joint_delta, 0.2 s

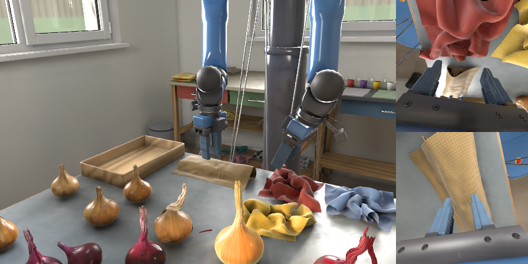R joints -32 18 89 0 -107 -48, 471 28 68, 0 0 -100, -98 18 0, 34. L joints 20 6 105 27 -114 -99, 455 251 92, 6 -42 -91, 100 1 6, 70. Torso joints 656. Base. Camera 1262 589 452, -75 -58 -31, -60 80 -3

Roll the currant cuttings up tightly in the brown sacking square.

R510503510500487545497 B500500500
